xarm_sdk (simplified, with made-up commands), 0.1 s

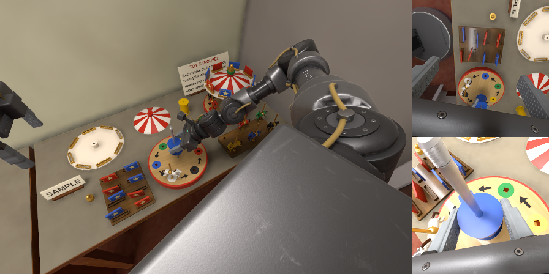R 495 -263 144, 56 48 -67, 65 -76 -1, 55. L 551 54 423, 0 0 -100, 91 -41 0, 110. Base. Camera 103 -53 758, 43 -43 -80, -71 -71 0
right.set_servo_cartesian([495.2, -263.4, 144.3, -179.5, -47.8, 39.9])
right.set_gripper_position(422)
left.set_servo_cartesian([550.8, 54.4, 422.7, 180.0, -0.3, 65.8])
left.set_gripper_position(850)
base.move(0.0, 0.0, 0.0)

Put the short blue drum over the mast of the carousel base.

right.set_servo_cartesian([495.1, -263.2, 104.7, -179.6, -47.7, 39.9])
right.set_gripper_position(346)
left.set_servo_cartesian([550.8, 54.6, 422.7, 180.0, -0.2, 65.8])
base.move(-0.2, 0.0, 0.0)
